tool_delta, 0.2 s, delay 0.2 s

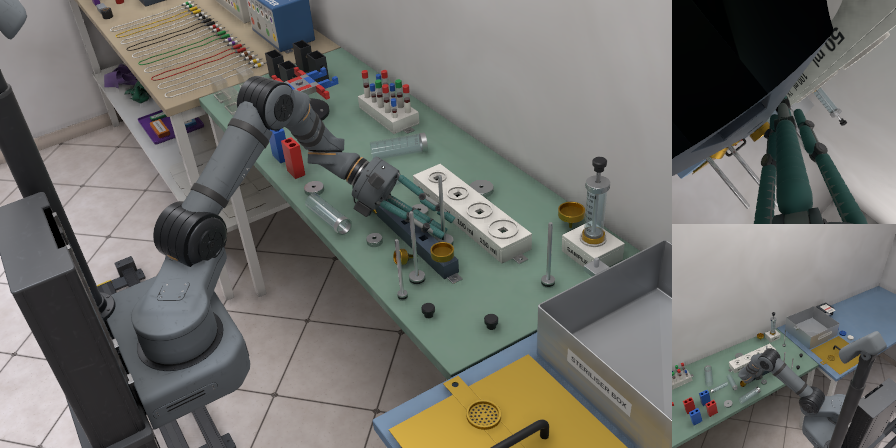R 88 1024 1296, 77 46 -44, 49 1 87, 31. Base. Camera 1069, -8 60 79, 99 13 0

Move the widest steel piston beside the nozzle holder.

R500500500500500500469 B500500500
